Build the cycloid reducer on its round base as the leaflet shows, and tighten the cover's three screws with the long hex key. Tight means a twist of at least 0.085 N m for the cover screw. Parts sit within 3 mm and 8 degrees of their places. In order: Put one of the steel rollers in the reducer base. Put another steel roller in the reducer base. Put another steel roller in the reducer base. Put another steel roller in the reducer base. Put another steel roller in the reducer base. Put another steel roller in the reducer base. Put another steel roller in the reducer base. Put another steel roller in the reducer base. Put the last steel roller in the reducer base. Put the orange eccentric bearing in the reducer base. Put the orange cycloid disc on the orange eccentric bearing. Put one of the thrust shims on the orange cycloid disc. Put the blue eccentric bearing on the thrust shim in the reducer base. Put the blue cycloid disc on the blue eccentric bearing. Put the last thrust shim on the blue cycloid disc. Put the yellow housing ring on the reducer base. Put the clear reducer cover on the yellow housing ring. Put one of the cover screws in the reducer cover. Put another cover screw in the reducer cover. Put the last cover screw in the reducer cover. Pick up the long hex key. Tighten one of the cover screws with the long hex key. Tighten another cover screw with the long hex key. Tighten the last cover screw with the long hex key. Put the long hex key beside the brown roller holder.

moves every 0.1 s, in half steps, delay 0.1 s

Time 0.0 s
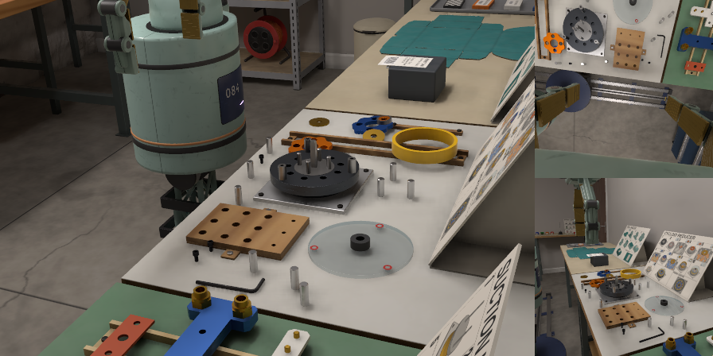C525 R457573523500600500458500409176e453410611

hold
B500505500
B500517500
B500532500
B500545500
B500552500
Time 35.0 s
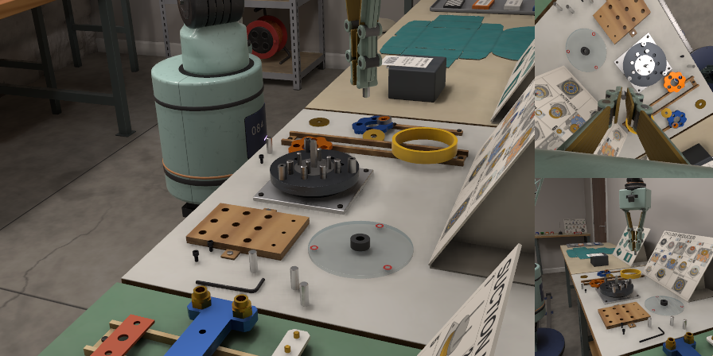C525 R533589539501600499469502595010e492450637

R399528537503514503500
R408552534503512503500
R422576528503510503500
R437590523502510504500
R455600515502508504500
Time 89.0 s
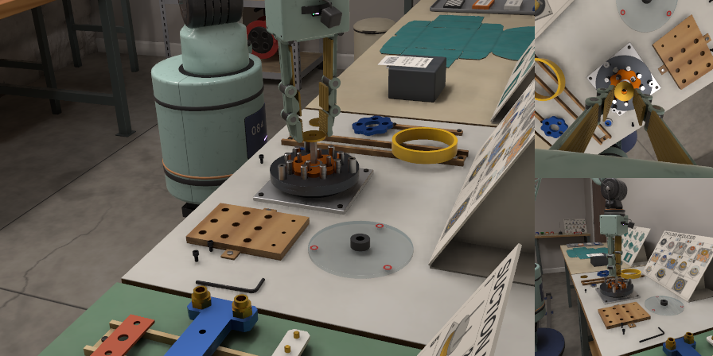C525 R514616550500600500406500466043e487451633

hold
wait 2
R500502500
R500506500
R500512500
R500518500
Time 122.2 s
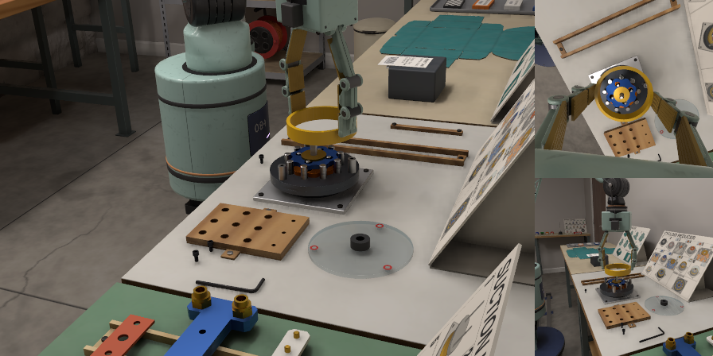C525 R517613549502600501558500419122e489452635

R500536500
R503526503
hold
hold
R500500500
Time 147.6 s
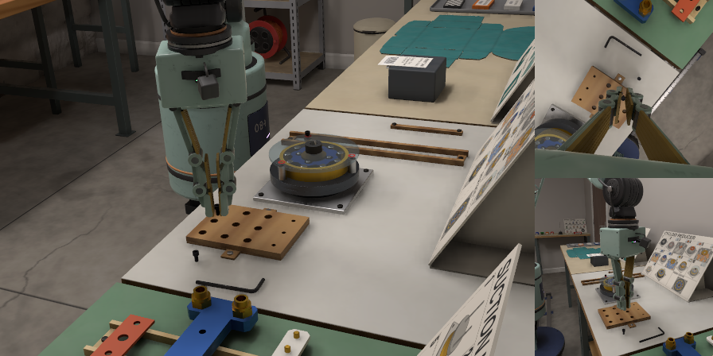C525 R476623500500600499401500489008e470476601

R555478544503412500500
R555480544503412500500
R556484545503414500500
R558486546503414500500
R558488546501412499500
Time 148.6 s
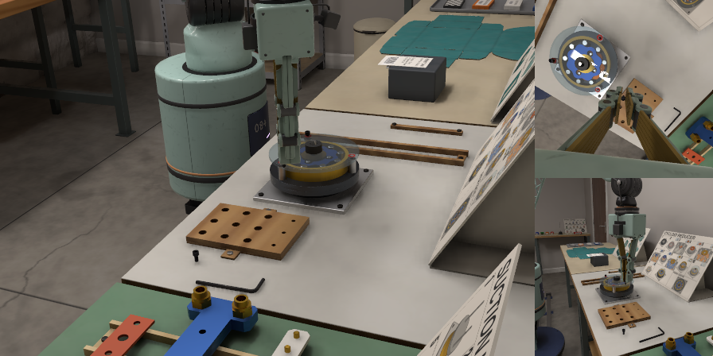C525 R505615523500600499514499401008e485462619

R556500545503412500500
R556502545503412497500
R555502544503412497500
R552504541501414499500
R548508540501412499500
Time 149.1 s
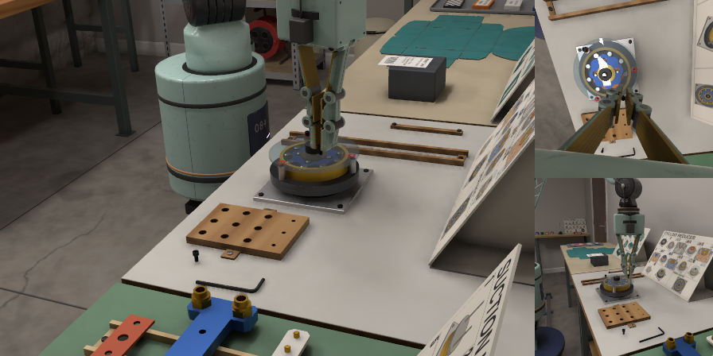C525 R520615535500600499580500440008e492459625

R543512536501414499500
R535514527501418499500
R523516519503428500500
R510514510503456500500
R503508503501482499500
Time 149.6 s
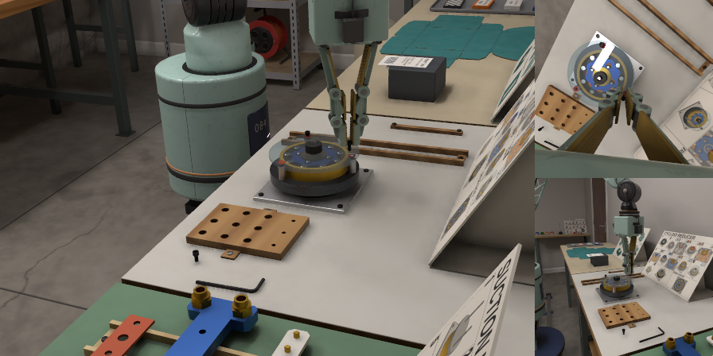C525 R530618543499600499599501511008e498458628

hold
hold
hold
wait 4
R500504500
R500508500500498500500
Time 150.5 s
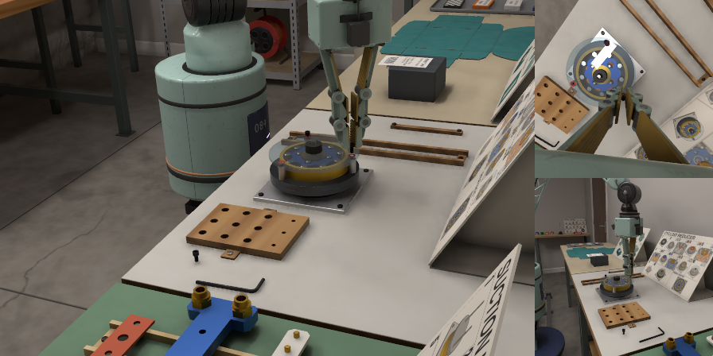C525 R530619543500600500598500518008e498459628

R500510500
R500510500
R500512500
R500514500
hold
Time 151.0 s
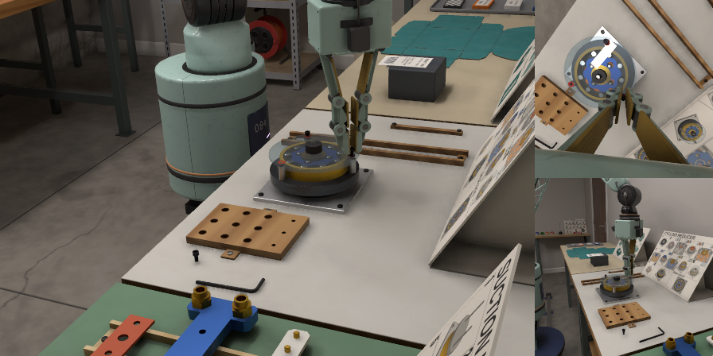C525 R530621543500600500598500519008e498460627

R501504499499506499500
R503504500500534500500
R504504498500564500500
R507504498500582500500
R506504497499584499500
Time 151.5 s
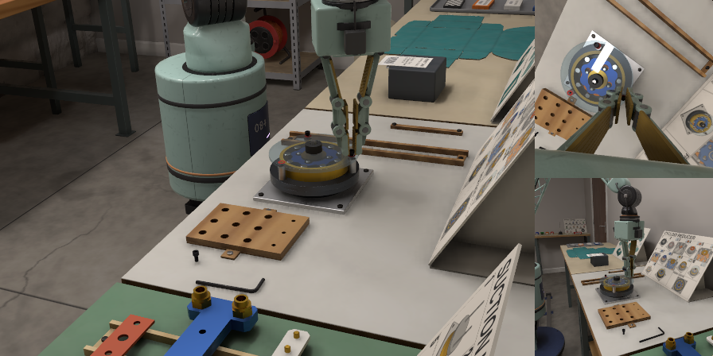C525 R531622543499600500600501496008e499460626

R506504497499584499500
R504504496499584499500
R505504494500586497500
R504504493499586499500
R503504494499584499500
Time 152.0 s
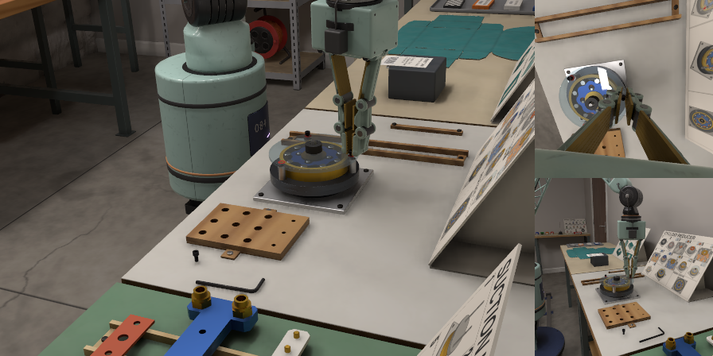C525 R532622543500600500570500429008e499461626

R501504493500584500500
R501504493499586499500
R501504493499586499500
R498504493497584500500
R498504493500584500500
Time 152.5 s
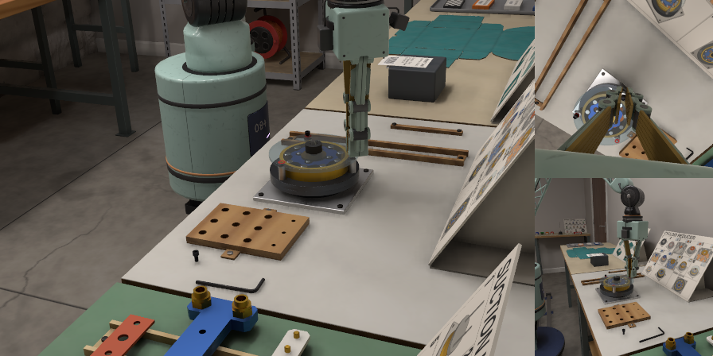C525 R533622541500600500501500400008e500461625

R498504493500586500500
R497504494500584500500
R494504495499584501500
R494504495499586501500
R493504496499586501500
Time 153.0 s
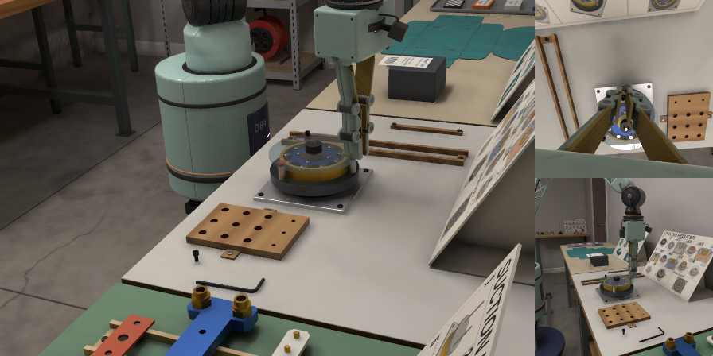C525 R532622539500600500432500427008e499462624

R494504497500586500500
R493504499500588500500
R493504499499588501500
R494504500499586501500
R494504500499584501500
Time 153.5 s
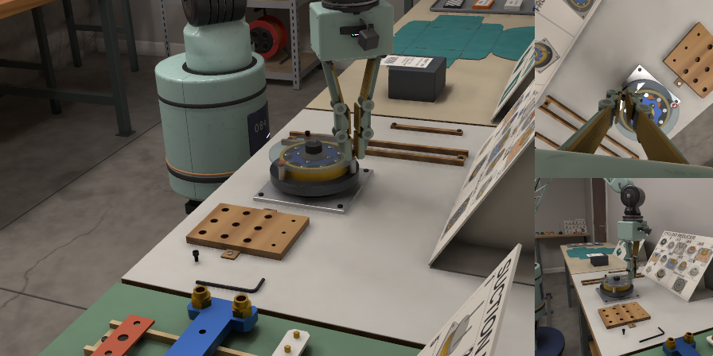C525 R531622539500600500400500496008e498462623

R493504502500584500500
R494504503500586500500
R494504503500586500500
R496504504501584501500
R496504504500584500500
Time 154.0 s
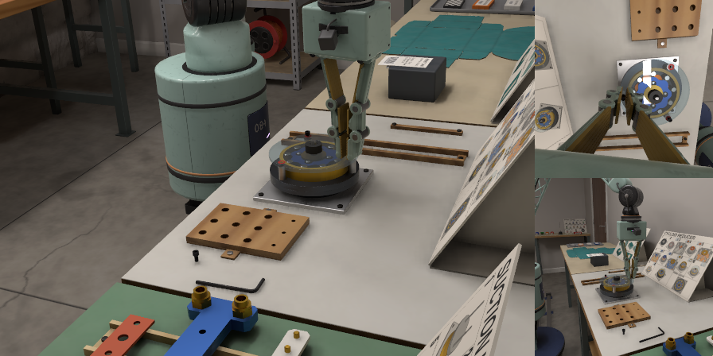C525 R529622539500600499425501566008e498461624

R497504506500586500500
R497504506500586500500
R500504506503584500500
R500504506501584501500
R502502507500586500500
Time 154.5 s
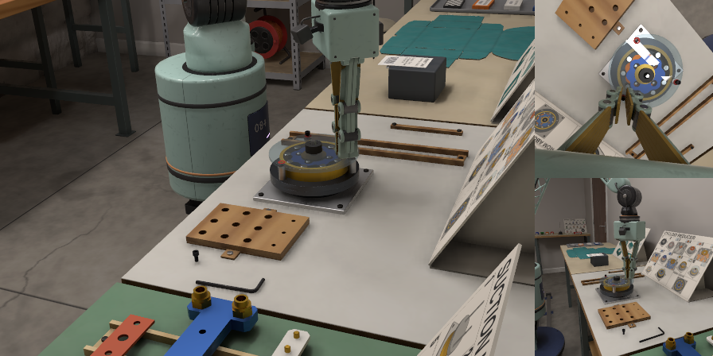C525 R528622541500600499490501600008e497460625

R503504506500586500500
R503504506501584499500
R504502504501584499500
R504502504501584499500
R506502503501576499500
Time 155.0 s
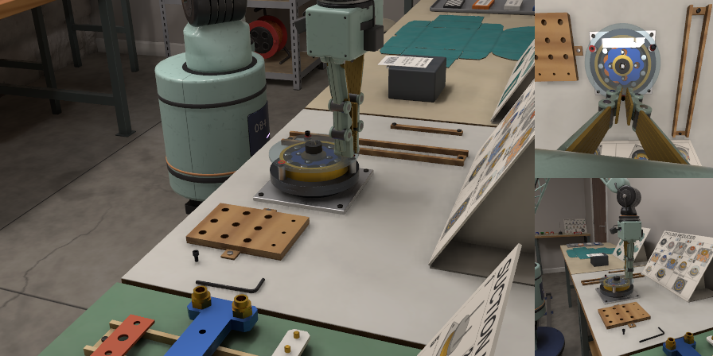C525 R529622543500600499562501579008e498460626

R503502500501548499500
hold
hold
R500502500500500500514
R500502500499500501507
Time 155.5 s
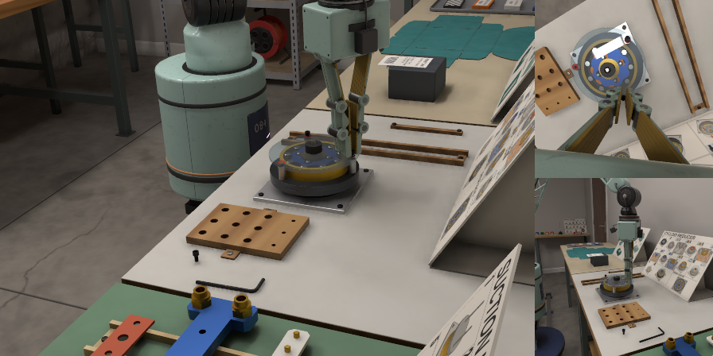C525 R529622543500600500586500552008e498460626

hold
hold
hold
hold
hold
R500492500
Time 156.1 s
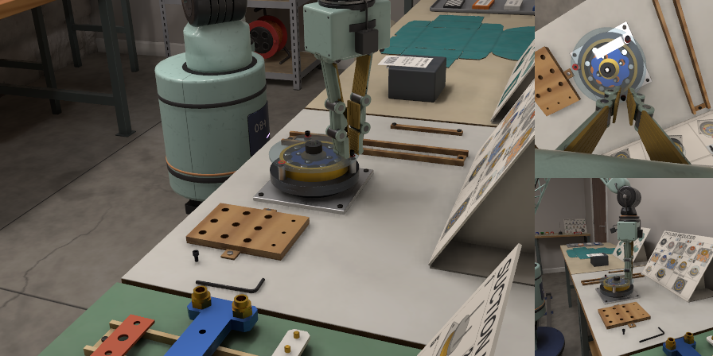C525 R529622543500600500586500552016e498460626

R500476500500500500508
R494466495500480500500
R487470488500450500500
R475480479501430499500
R467484471501424499500
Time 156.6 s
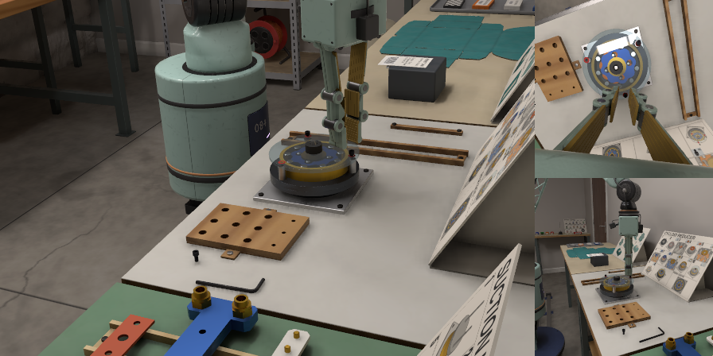C525 R528616542500600499572501570024e496458628

R459488467500426500500
R457492464500426500500
R454494462499426501500
R451496459499426501500
R451498459499426501500
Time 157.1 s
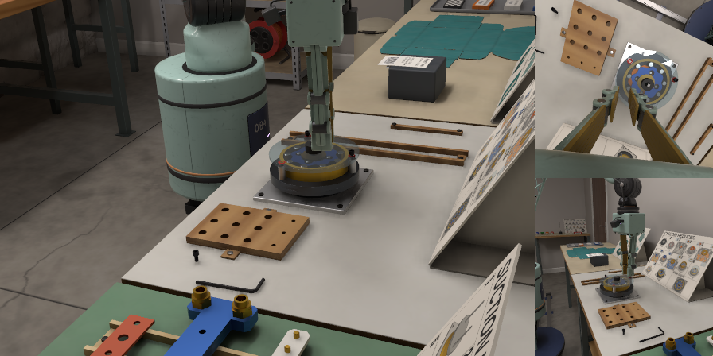C525 R516614533501600500512500599024e490459625

R448498459499426501500
R449498458499426501500
R449500458499426501500
R448504456499426501500
R446506458499428501500
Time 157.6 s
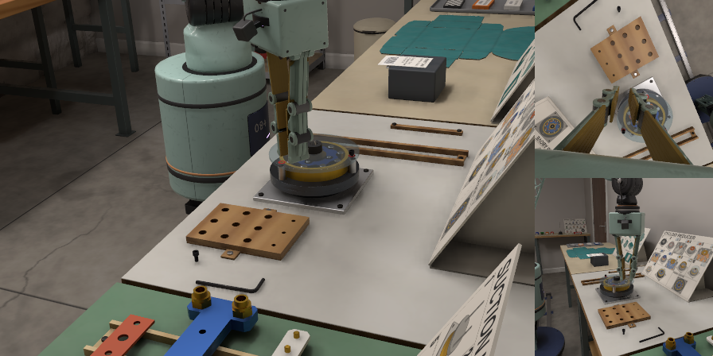C525 R503613522501600500448500585024e484463618

R446506455499428501500
R446508458499426501500
R448510456499426501500
R446510458496426502500
R448512456496426502500
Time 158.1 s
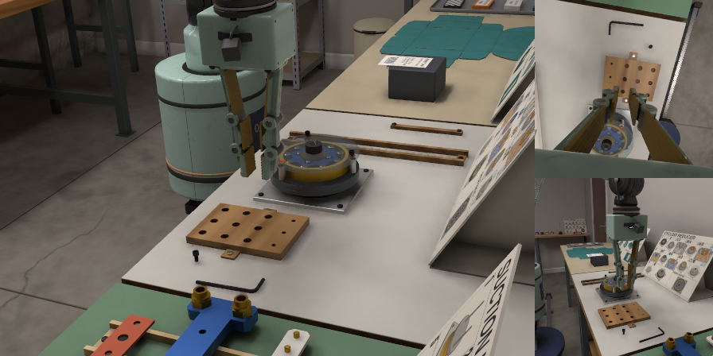C525 R489615511501600501406500535024e477468610

R446514458499426501500
R448516456499424501500
R451522459499424501500
R452522460497424500500
R454528462497424500500
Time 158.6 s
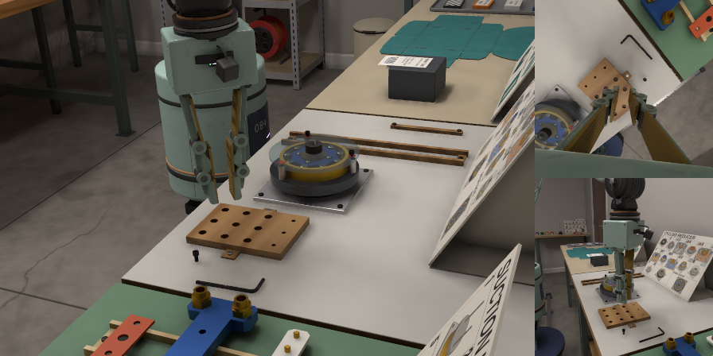C525 R476619500501600501405501468024e471475602

R454534465496424502500
R459540467497424503500
R468546473499428501500
R478548482497438500500
R488538492497458500500
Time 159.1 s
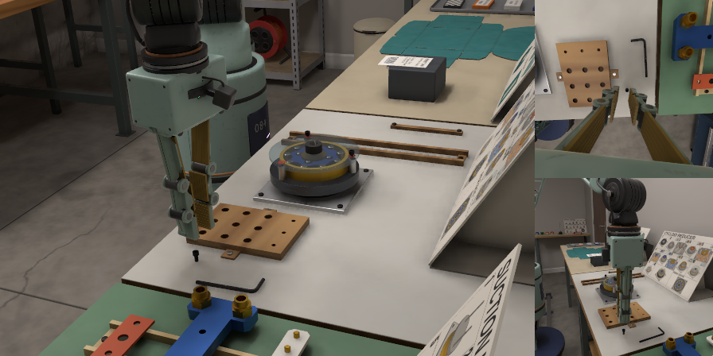C525 R466629492501600501446502416024e465484593

R497518497496482502500
hold
R501498501499500501500
hold
hold
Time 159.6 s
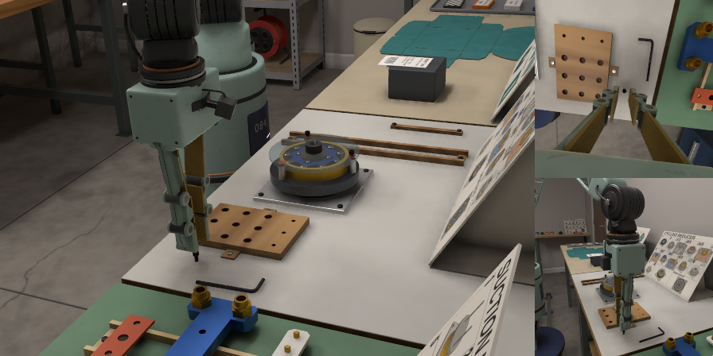C525 R465633491500600500458500409024e464486592

R501508499
R503520497
R503526497
R501522499500500500477
R500514500
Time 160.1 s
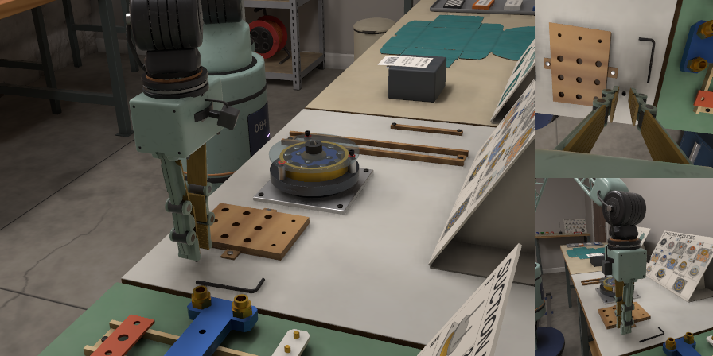C525 R465637491500600500458500409024e465488590

hold
hold
hold
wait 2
R501494499
R500484500
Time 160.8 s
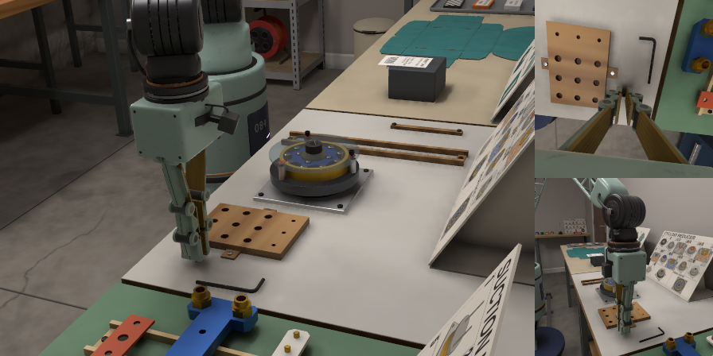C525 R465638491500600500458500409008e465489589

R504462507500488500500
R510440515500468500500
R525428535500444500500
R540432554501426501500
R552442571501416501500
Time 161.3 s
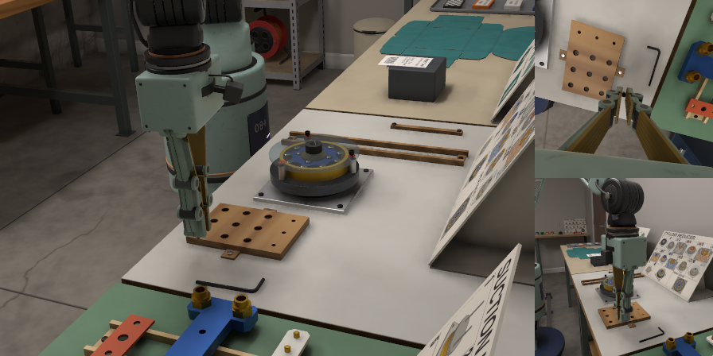C525 R468627494500600499478499402008e466481596

R557454579503412500500
R560468585506412500500
R562478586506414500500
R562486586506414500500
R560492585504414498500
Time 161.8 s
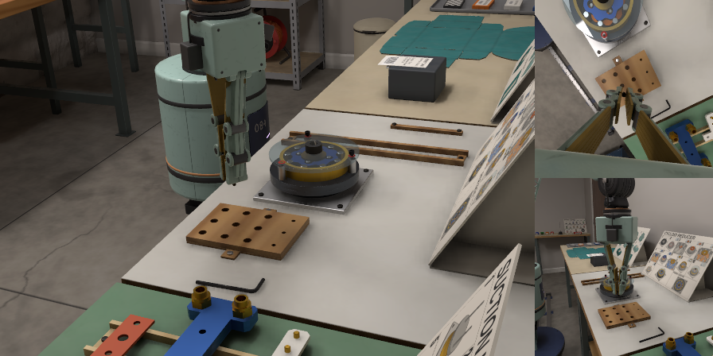C525 R483616514499600498553499415008e474466613

R559498583506412500500
R556504580506412500500
R549512568504418498500
R537520551504424498500
R522518532504446498500
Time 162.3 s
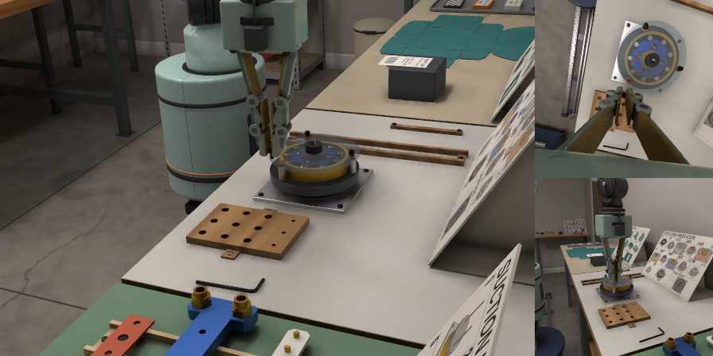C525 R497616534499600499597501477008e481457625

R510514512503474500500
R501506501501494499500
hold
hold
hold
